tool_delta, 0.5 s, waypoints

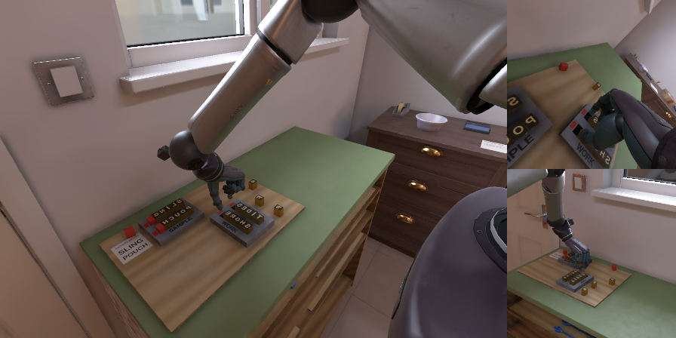R -84 432 547, 3 100 -1, 44 -1 90, 20, tips 16 22 124, 15 72 125, 6 43 74, -10 40 64, -22 39 59. Base. Camera 1361, -1 52 85, 100 2 0

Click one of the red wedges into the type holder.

R549549499492491398500t500500500i500499500m500500500r500500501l500500500 B500500500
